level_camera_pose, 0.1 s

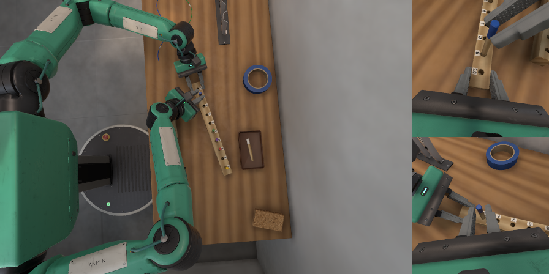R -28 882 228, 55 66 51, 68 0 -74, 19. L -36 949 276, 23 72 -65, -94 0 -33, 34. Camera 977, 0 100 8, 100 0 0
R493721307555566551568500426019 L491737319523572435406500467034

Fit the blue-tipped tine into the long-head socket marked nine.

R493715307555566551568500426019 L491738319523572434406499467000
